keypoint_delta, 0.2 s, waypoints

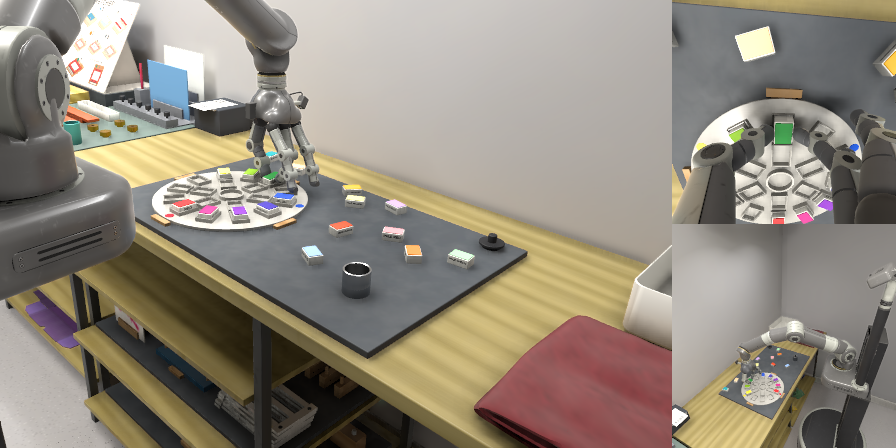R -116 442 1237, 2 100 -6, 72 -6 -69, 23, tips 0 -25 175, 30 95 176, 0 22 178, -30 94 176. Base. Camera 492, 2 41 91, 100 -4 0

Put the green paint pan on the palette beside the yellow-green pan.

R500498500496501504504500496t500497500i500500500m500504500r500501500 B500500500
